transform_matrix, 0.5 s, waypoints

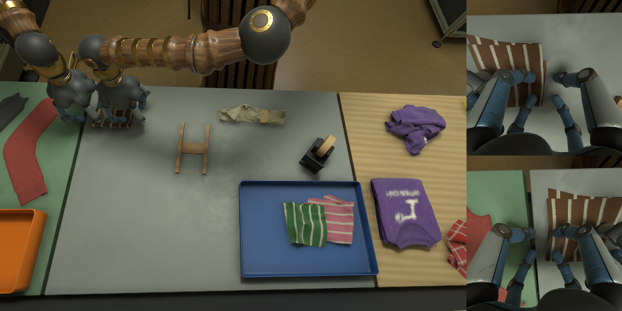R 354 -555 21, -1 0 -100, 71 70 -1, 56, tips 0 -38 179, 37 -1 178, 0 38 179, -38 0 179. L 353 -415 20, -1 -1 -100, -70 71 0, 55, tips 0 37 179, 38 0 179, 0 -37 179, -38 0 179. Base. Camera 824 -112 800, -37 7 -93, 1 100 7
right matrix: -0.700 0.714 -0.009 0.354 0.714 0.700 -0.003 -0.555 0.004 -0.008 -1.000 0.021; gripper: 0.056; thumb: 0.000 -0.038 0.179; index: 0.037 -0.001 0.178; middle: 0.000 0.038 0.179; ring: -0.038 0.000 0.179
left matrix: -0.712 -0.702 -0.007 0.353 -0.702 0.712 -0.006 -0.415 0.009 0.000 -1.000 0.020; gripper: 0.055; thumb: 0.000 0.037 0.179; index: 0.038 0.000 0.179; middle: 0.000 -0.037 0.179; ring: -0.038 0.000 0.179
base: 0.000 0.000 0.000

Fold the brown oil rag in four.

right matrix: -0.700 0.714 -0.008 0.354 0.714 0.700 -0.006 -0.555 0.001 -0.010 -1.000 0.019; gripper: 0.039; thumb: 0.000 -0.028 0.179; index: 0.030 0.000 0.179; middle: 0.000 0.030 0.178; ring: -0.028 0.000 0.179
left matrix: -0.712 -0.702 -0.009 0.353 -0.702 0.712 -0.002 -0.415 0.008 0.004 -1.000 0.018; gripper: 0.039; thumb: 0.000 0.027 0.179; index: 0.029 0.000 0.179; middle: 0.000 -0.030 0.178; ring: -0.030 0.000 0.179
